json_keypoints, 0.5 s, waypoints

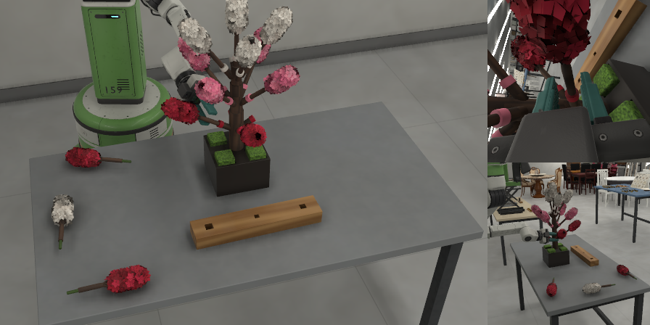R 656 387 922, 86 44 -26, 2 -54 -84, 32. Base. Camera 2178 473 2005, -77 1 -63, 0 100 1
{"arm": {"points": [552.4, 334.3, 953.5, 655.1, 400.9, 944.1, 656.1, 373.1, 900.6]}, "base": [0.0, 0.0, 0.000]}

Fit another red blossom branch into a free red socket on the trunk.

{"arm": {"points": [486.0, 287.7, 975.0, 593.3, 342.8, 952.4, 582.7, 320.7, 907.0]}, "base": [0.0, -0.1, 0.000]}
